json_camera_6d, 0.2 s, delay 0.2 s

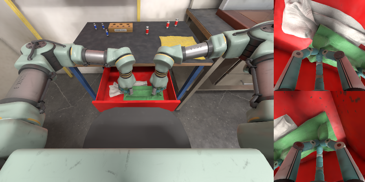R 115 1 578, 1 57 82, 51 71 -49, 3, tips 0 -9 144, 7 5 143, -8 6 143. L -52 4 578, 0 56 83, 50 -72 48, 0, tips 0 7 144, 10 -6 144, -5 -3 143. Base. Head 0 55. Camera 1186, -1 -56 -83
{"right": {"position": [0.115, 0.001, 0.578], "rotation": [0.861, -0.423, 0.281, 0.508, 0.706, -0.493], "gripper": 0.003, "thumb": [0.000, -0.009, 0.144], "index": [0.007, 0.005, 0.143], "middle": [-0.008, 0.006, 0.143]}, "left": {"position": [-0.052, 0.004, 0.578], "rotation": [-0.867, -0.410, 0.282, 0.498, -0.719, 0.485], "gripper": 0.000, "thumb": [0.000, 0.007, 0.144], "index": [0.010, -0.006, 0.144], "middle": [-0.005, -0.003, 0.143]}, "base": [0.000, 0.000, 0.000], "head": [-0.002, 0.961]}

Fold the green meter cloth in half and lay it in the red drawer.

{"right": {"position": [0.115, -0.013, 0.575], "rotation": [0.865, -0.428, 0.260, 0.501, 0.730, -0.465], "gripper": 0.000, "thumb": [0.000, 0.002, 0.139], "index": [-0.004, -0.002, 0.135], "middle": [0.002, -0.001, 0.136]}, "left": {"position": [-0.052, -0.010, 0.576], "rotation": [-0.867, -0.414, 0.276, 0.498, -0.736, 0.460], "gripper": 0.000, "thumb": [0.000, -0.004, 0.138], "index": [-0.003, 0.001, 0.136], "middle": [0.007, 0.004, 0.135]}, "base": [0.000, 0.000, 0.000], "head": [-0.001, 0.961]}
